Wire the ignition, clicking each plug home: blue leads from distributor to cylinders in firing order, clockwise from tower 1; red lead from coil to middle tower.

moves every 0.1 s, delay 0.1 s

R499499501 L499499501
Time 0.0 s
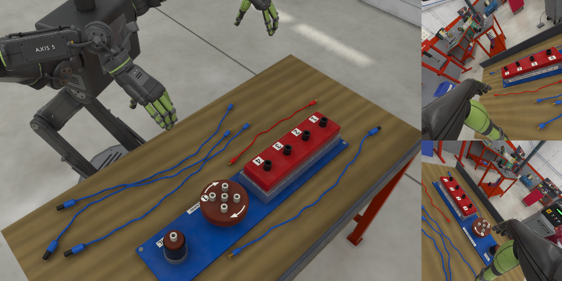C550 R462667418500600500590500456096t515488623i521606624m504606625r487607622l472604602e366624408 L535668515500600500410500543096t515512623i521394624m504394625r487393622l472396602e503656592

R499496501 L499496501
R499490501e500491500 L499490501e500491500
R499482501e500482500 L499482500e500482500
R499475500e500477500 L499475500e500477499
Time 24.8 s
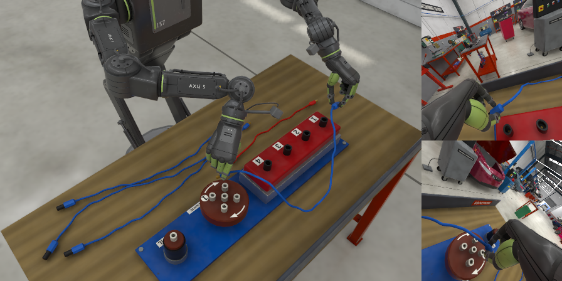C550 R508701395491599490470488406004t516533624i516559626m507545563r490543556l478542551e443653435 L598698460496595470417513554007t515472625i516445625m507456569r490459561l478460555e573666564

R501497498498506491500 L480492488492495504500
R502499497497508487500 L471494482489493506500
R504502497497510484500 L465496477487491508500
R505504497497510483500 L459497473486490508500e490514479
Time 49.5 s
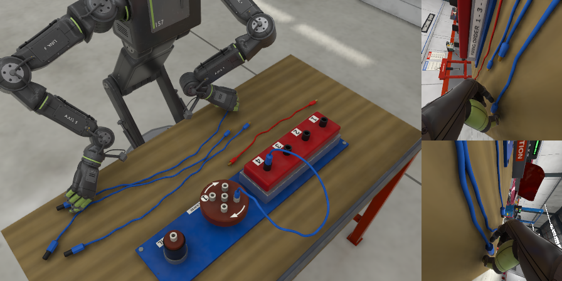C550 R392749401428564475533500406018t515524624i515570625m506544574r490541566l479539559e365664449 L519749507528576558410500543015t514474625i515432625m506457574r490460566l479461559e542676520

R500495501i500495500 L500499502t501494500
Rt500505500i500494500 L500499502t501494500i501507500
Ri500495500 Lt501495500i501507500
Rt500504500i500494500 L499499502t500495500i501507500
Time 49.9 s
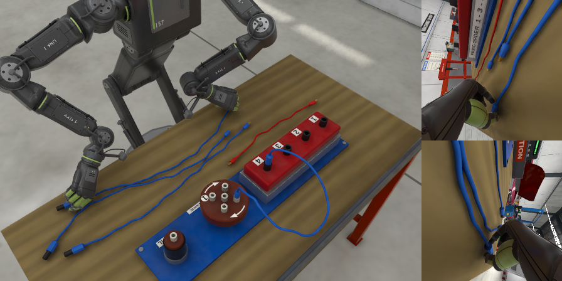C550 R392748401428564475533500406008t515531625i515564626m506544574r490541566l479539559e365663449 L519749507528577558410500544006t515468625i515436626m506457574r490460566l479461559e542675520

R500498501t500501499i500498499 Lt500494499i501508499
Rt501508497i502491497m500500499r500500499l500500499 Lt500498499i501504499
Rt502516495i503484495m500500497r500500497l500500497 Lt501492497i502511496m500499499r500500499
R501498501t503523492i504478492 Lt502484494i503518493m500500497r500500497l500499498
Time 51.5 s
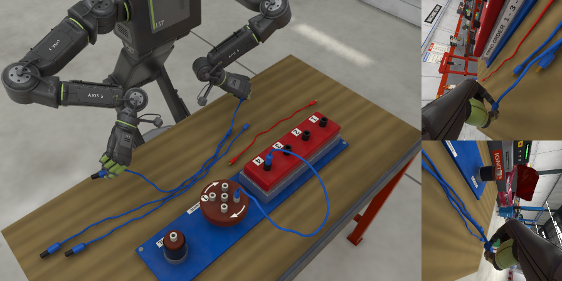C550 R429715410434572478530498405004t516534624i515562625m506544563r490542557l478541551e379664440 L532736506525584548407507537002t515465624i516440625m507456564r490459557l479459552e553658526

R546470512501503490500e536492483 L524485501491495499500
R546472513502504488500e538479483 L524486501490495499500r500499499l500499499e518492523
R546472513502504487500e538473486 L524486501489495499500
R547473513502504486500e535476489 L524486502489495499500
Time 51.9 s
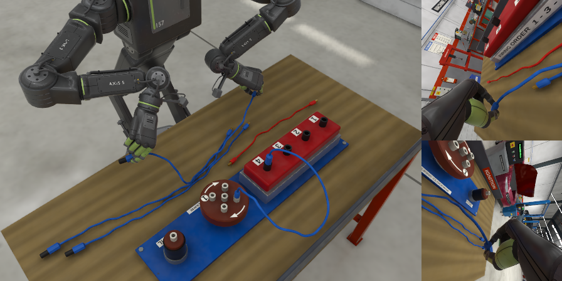C550 R449703415446583483525496403005t516534624i515562625m506545563r490542556l478542551e395657433 L542730506523590537405513528003t515465624i516440625m507455563r490458556l478458551e561653535

R547475513503505484500 L523486502488494498500
R547476513503506483500 L523487502488494498500
R547478513503505483500e531467498 L524487501488494499500
R548479513503505482500e530456501 L525487501488494499500
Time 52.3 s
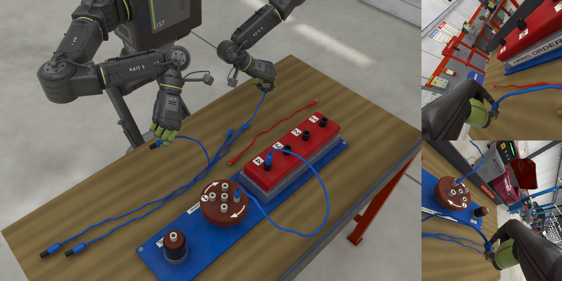C550 R468695420464593489517495402005t516534624i515562625m506545563r490542556l478542551e406653431 L551725506522594524403518518003t515465624i516440625m507455563r490458556l478458551e566650542

R548479514502506482500e528469502 L525487502488494499500
R548483515503505482500e529488502 L524488503489494499500
R549484514503505482500t502528488r500501499e529496502 L524488502488494499500
R549486513503505482500e530500503 L524488501488494498500
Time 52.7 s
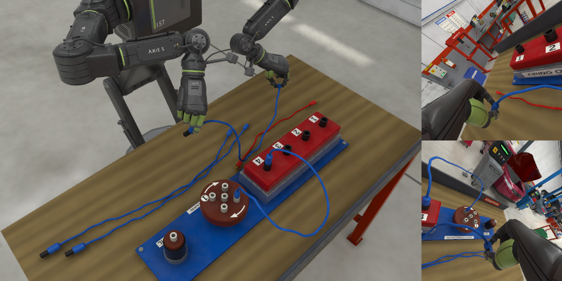C550 R494686426493600495507496400005t516534624i515562625m506545563r490542556l478542551e422639431 L564719505522597507402522504003t515465624i516440625m507455563r490458556l478458551e572646556

R549488514503505482500e530502504 L523488501488494498500
R550489514503505481500t502528488i506470485e530503505 L523488501489494499500
R550491515502505481500e531505506 L524488501488494499500
R550494515502505482500e533506508 L524488501488494499500
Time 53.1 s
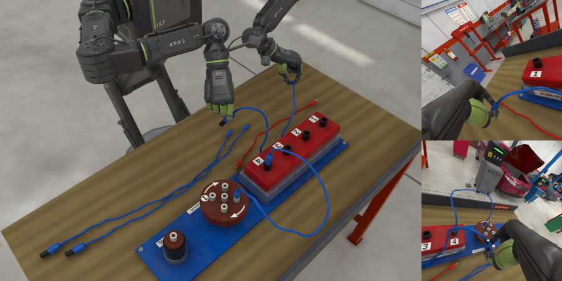C550 R514682431516599499500499400005t516534624i515562625m506545563r490543556l478542551e432640433 L573715505523597495403523493003t515465624i516440625m507455563r490458556l478458551e574645564

R550497514503505483500t502528488e532509509 L523489501489495499500
R550499514503505483500e533510511 L523488501490495499500
R550502515502505484500e534514513 L523489501491495499500
R550505515501504485500e536517516 L522490500492496499500
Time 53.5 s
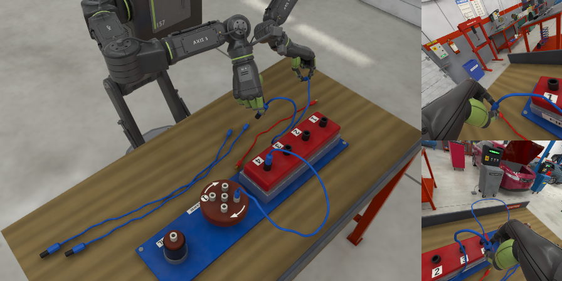C550 R540682438542591501491505401005t516533624i515561625m506545563r490543556l478542551e450644438 L585710505526594480404522480003t515465624i516440625m507455563r490458556l478458551e576644575

R549511514501503487500 L519490500493497499500
R548515513501503488500 L517490500494497499500
R545521513501503490500 L515491500494497499500
R539526511501502491500 L513492500495497499500
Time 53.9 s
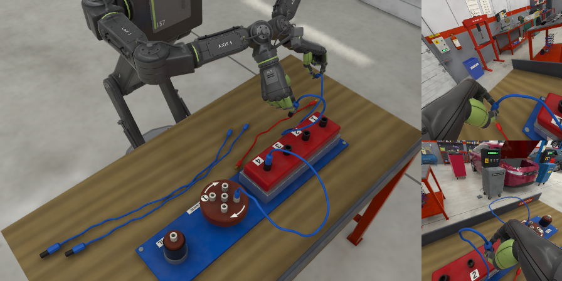C550 R563688444557582500487509401005t516533624i515561625m506545563r490543556l478542551e465652448 L594707505528592472406521474003t515465624i516440625m507455563r490458556l478458551e576644581

R530530508501501493500e520520519 L511494500496498499500
R520530506501501494500e515517515 L509494500497498499500
R511527503500501495500 L506495500497499499500
R504523502500501497500 L505496500
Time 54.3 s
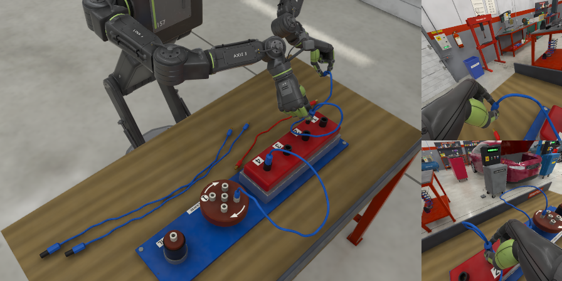C550 R574701447564577500486512402005t516533624i515561625m506545563r490543556l478542551e472660454 L599705504530590468407520470003t515465624i516440625m507455563r490458556l478458551e576644583

R501515501 L503496499
R499508500 L501497499
R498503500
hold
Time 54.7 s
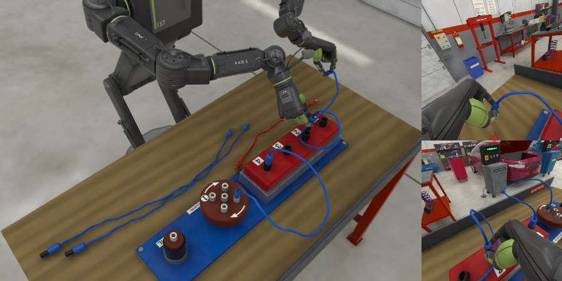C550 R574706447565576500486512402005t516533624i515561625m506545563r490543556l478542551e472663455 L600704504530590468407520470003t515465624i516440625m507455563r490458556l478458551e576644583

R498499500
hold
hold
hold
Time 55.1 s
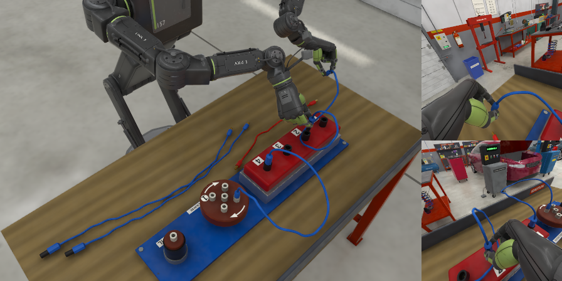C550 R574706447565576500486512402005t516533624i515561625m506545563r490543556l478542551e472663455 L600704504530590468407520470003t515465624i516440625m507455563r490458556l478458551e576644583

R498499499 L498499500
R497499499 L497499499
hold
hold
R498498500t501528488
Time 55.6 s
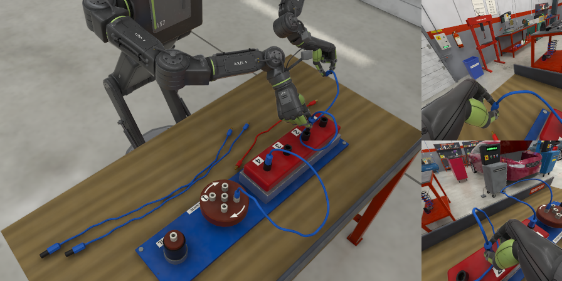C550 R574707447565576500486512402005t516533624i515561625m506545563r490543556l478542551e472664455 L599704504530590468407520470003t515465624i516440625m507455563r490458556l478458551e576644583

hold
R498499500499500500500
R498500501496500501500
R498500501495500502500
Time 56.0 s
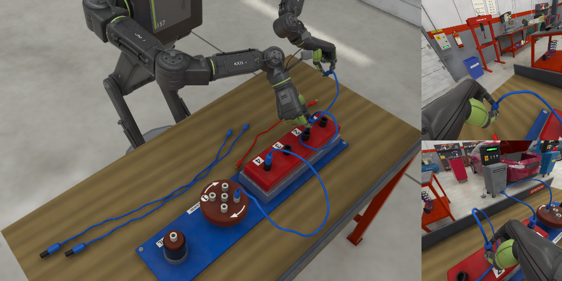C550 R574707447564577498486509401005t515534624i515561625m506545563r490543556l478542551e472664455 L600704504530590468407520470003t515465624i516440625m507455563r490458556l478458551e576644583

R497500501494500503500
R498501501495500502500
R498503501
R498505500
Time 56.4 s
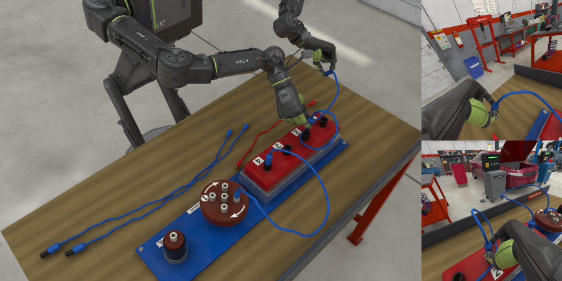C550 R573708447562578493486503401005t515534624i515561625m506545563r490543556l478542551e473664456 L600704504530590468407520470003t515465624i516440625m507455563r490458556l478458551e576644583

R498506500
R498504500
R498502500
hold
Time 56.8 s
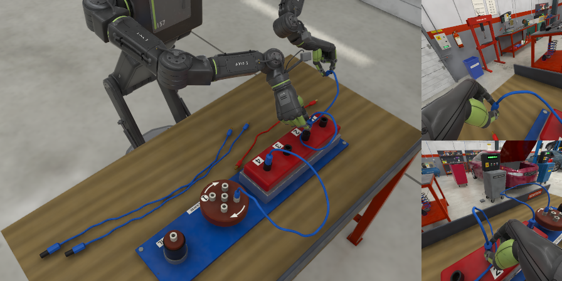C550 R573710447562578493486503401005t515533624i515561625m506545563r490543556l478542551e473665457 L600704504530590468407520470003t515465624i516440625m507455563r490458556l478458551e576644583

hold
R499504501t502533485i507465481
R499508501t504540478i509459474
R499512501t504541477i509458473
R499514502
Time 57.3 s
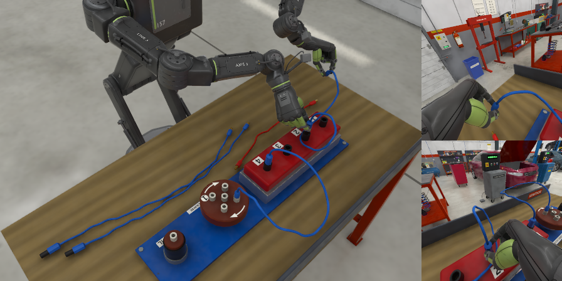C550 R574711447562578493485502401004t516534624i516561625m506545563r490543556l478542551e474666457 L600704504530590468407520470003t515465624i516440625m507455563r490458556l478458551e576644583

R499511502i509457473
Lt503484495i502513496m500500499r500499500
Rt503538479i509455472
hold
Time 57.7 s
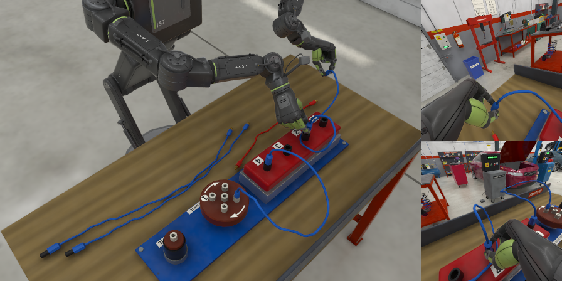C550 R574713447563578492485502401003t516536623i516563625m506545563r490543556l478542551e474667458 L599704504530590468407520470003t515465624i515440626m507455563r490458556l478458551e576644583

Lt502486495i502515495
R499509501
R499512501e501513505
R498514502e500515505
